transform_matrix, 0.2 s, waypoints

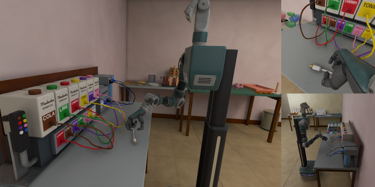R 378 88 864, -8 45 -89, 98 18 0, 16, tips 17 25 106, 17 69 108, 6 44 74, -10 40 66, -21 39 59. Base. Camera 266 897 1290, 10 -97 -23, -99 -11 3
matrix: -0.161 0.984 -0.081 0.378 0.875 0.181 0.448 0.088 0.456 0.001 -0.890 0.864; gripper: 0.016; thumb: 0.017 0.025 0.106; index: 0.017 0.069 0.108; middle: 0.006 0.044 0.074; ring: -0.010 0.040 0.066; little: -0.021 0.039 0.059
base: 0.000 0.000 0.000

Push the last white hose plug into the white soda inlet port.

matrix: -0.188 0.977 -0.097 0.376 0.869 0.212 0.446 0.103 0.457 0.000 -0.890 0.851; thumb: 0.018 0.026 0.106; ring: -0.010 0.040 0.065
